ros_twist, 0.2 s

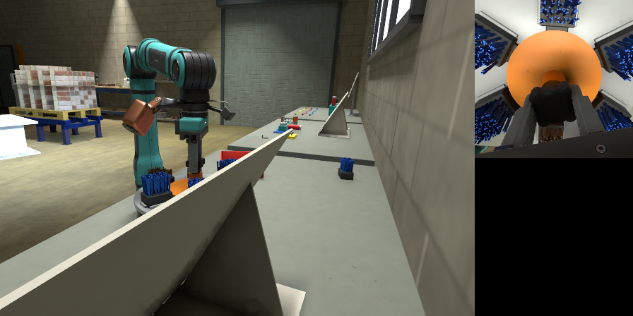R 395 -368 123, -1 1 -100, 15 -99 -1, 38. Camera 642 -1020 331, -20 94 -26, 98 22 2

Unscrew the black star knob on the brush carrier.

twist: {linear: {x: 0.001, y: 0.002, z: 0.001}, angular: {x: 0.00, y: 0.00, z: 2.05}}
gripper: {position: 0.027}
